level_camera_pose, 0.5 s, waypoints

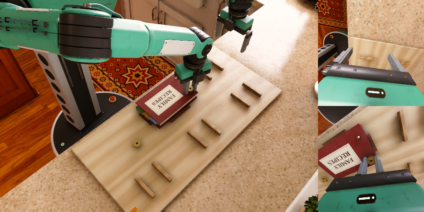R 111 776 627, 0 100 -1, 89 1 45, 22. L 273 738 827, 1 100 -1, 69 -1 -72, 110. Base. Camera 1751, 0 82 58, 100 0 0
R528694407500600499589501545022 L568685457501600499569499428110 B500500500

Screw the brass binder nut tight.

R528694407500600499598500479000 L568685457501600500569499428110
